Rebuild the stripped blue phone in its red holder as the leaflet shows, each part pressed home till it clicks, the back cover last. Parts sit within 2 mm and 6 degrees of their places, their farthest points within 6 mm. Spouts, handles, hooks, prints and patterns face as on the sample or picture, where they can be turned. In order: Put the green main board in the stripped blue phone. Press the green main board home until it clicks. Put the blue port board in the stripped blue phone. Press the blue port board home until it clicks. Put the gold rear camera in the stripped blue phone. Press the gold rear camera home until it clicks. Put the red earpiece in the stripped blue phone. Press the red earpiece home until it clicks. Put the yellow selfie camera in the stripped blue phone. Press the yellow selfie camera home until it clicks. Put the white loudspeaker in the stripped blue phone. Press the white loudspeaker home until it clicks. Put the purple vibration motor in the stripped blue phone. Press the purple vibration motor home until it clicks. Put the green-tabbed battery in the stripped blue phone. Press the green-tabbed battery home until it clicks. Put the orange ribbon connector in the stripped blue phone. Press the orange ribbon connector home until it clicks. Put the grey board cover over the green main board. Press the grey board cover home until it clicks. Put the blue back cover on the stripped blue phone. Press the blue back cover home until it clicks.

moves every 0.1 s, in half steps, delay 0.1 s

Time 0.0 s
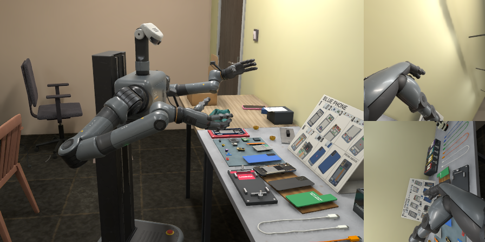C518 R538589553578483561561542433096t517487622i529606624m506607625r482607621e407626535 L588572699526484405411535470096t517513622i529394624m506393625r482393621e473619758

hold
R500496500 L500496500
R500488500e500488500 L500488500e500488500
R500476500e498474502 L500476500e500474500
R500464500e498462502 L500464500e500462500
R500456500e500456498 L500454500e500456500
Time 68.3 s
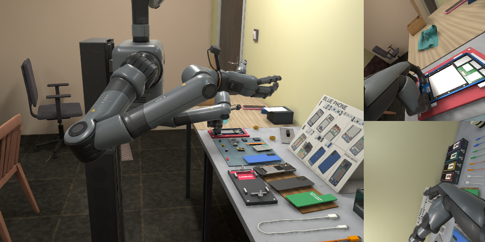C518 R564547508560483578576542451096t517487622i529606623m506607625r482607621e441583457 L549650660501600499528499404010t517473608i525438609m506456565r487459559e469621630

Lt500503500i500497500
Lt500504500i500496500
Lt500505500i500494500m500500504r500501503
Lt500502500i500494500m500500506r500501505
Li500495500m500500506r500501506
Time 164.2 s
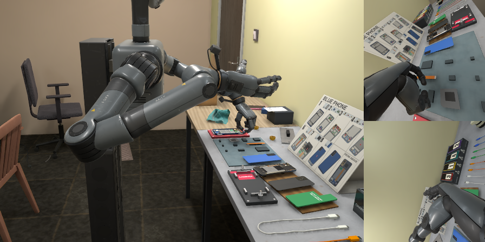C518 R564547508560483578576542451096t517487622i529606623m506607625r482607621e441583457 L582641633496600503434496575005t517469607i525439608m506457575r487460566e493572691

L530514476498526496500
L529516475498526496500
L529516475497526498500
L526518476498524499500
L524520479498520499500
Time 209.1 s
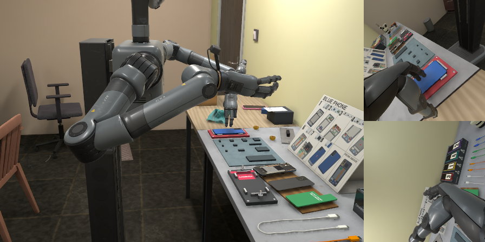C518 R564547508560483578576542451096t517487622i529606623m506607625r482607621e441583457 L564638675499599516499484599082t517503624i528404625m506404625r487460566e489550696

Le493510500
Le490522501
Le486534501
Le487544499
Le483546497
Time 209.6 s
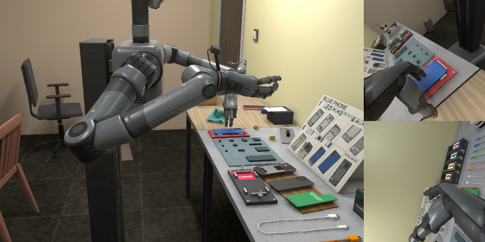C518 R564547508560483578576542451096t517487622i529606623m506607625r482607621e441583457 L565638675499599516499484599082t517503624i528404625m506404625r487460566e486557696

Le482552494
Le486554492
Le484556488
L498500499e487562483
Lt500502500i500498500m500498500e489562479
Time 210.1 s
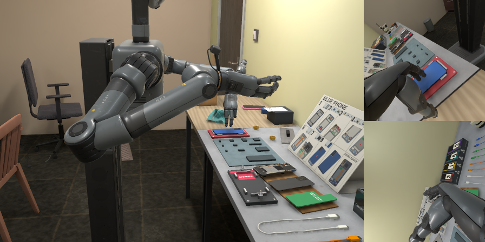C518 R564547508560483578576542451096t517487622i529606623m506607625r482607621e441583457 L565638675499599516499484599082t517503624i528404625m506404625r487460566e482572693

L499494502500498500500t500507499i500496500m500493500
L498484503497496501500t500510498i501494500m500489500e492510498
L494470506492490498500i501494499
L490458508484484495500i501495499
L485448514479476492500i500497499m500499500
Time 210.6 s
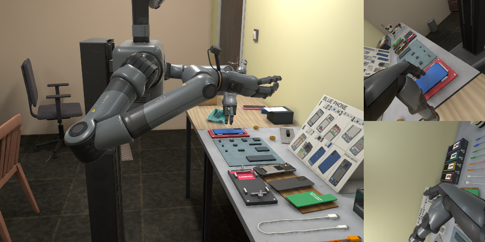C518 R564547508560483578576542451096t517487622i529606623m506607625r482607621e441583457 L564632676500600509491491599096t517512622i529397625m506393625r487460566e478576693

L479448520473468491500
L474448524467462489500
L471450525463458487500
L474456524465460488500
L475462522468464490500
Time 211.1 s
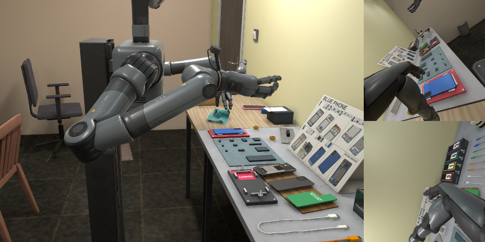C518 R564547508560483578576542451096t517487622i529606623m506607625r482607621e441583457 L557618681512598482458522588096t517513622i529394623m506393625r487460566e459577692

L481472517476472493500
L487484511484482495500
L494494506492492498500
hold
hold
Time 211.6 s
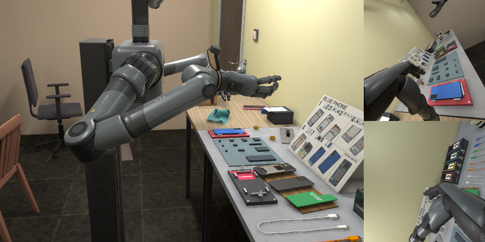C518 R564547508560483578576542451096t517487622i529606623m506607625r482607621e441583457 L554614683520594472447534577096t517513622i529394623m506393625r487460566e452580689

hold
hold
hold
hold
hold
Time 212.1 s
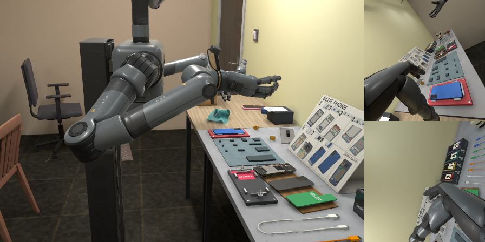C518 R564547508560483578576542451096t517487622i529606623m506607625r482607621e441583457 L555614683520594472447534578096t517513622i529394623m506393625r487460566e452580689

hold
hold
hold
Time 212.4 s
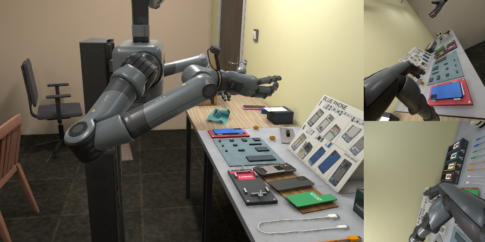C518 R564547508560483578576542451096t517487622i529606623m506607625r482607621e441583457 L555614683520594472447534578096t517513622i529394623m506393625r487460566e452580689

hold
hold
hold
hold
hold
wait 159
done
